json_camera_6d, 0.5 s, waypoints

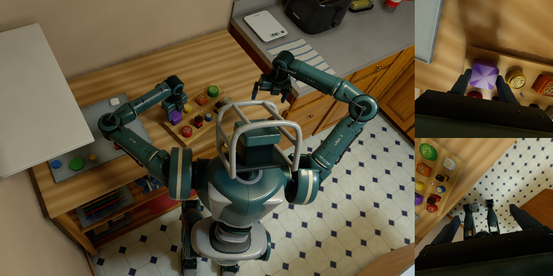R 244 -158 1308, -9 51 85, 100 5 8, 110. L -150 -108 1495, -9 51 85, 73 -55 41, 56. Base. Camera 1299, 10 -52 -85
{"right": {"position": [0.244, -0.158, 1.308], "rotation": [0.005, -0.858, 0.513, 0.996, 0.052, 0.078], "gripper": 0.110}, "left": {"position": [-0.150, -0.108, 1.495], "rotation": [-0.681, -0.655, 0.327, 0.727, -0.553, 0.407], "gripper": 0.056}, "base": [0.000, 0.000, 0.000]}

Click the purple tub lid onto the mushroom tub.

{"right": {"position": [0.243, -0.159, 1.309], "rotation": [0.004, -0.857, 0.515, 0.996, 0.051, 0.077], "gripper": 0.110}, "left": {"position": [-0.152, -0.104, 1.502], "rotation": [-0.681, -0.657, 0.324, 0.727, -0.553, 0.408], "gripper": 0.046}, "base": [0.000, 0.000, 0.000]}
